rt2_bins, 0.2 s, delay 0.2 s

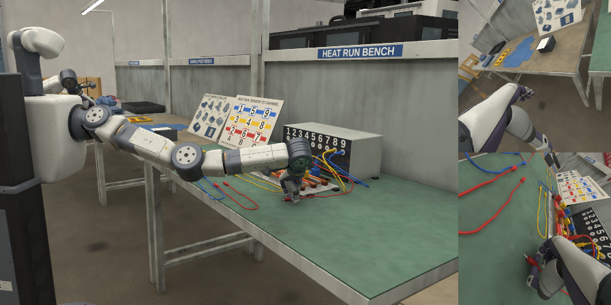R 128 -850 817, 11 -24 -96, 91 41 0, 0, tips 18 36 105, 19 58 107, 7 44 69, -10 40 62, -21 40 55. L 582 128 1003, 0 0 -100, -100 0 0, 96, tips 15 12 123, 21 -106 124, 4 -106 125, -13 -107 122, -28 -104 102. Base. Camera -1006 -824 1252, 96 16 -23, 16 -99 0

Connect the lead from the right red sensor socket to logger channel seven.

0 128 128 137 135 126 118 255 128 128 128 128 128 128 128 128 127 128 128 127 128 128 127 128 128 128 128 128 128 0 128 128 128 128 128 128 128 128 128 128 128 128 128 128 128 128 128 128
